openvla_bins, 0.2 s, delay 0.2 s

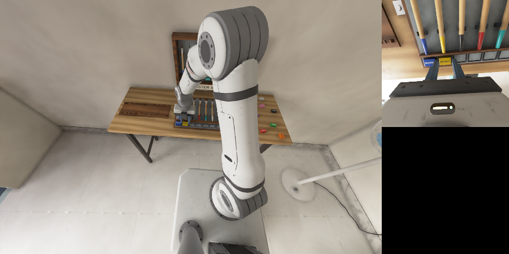R -33 -36 770, -1 56 83, 100 8 -5, 34. Base. Camera 655, 0 -56 -83

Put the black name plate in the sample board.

156 119 123 128 128 128 94 128 128 128
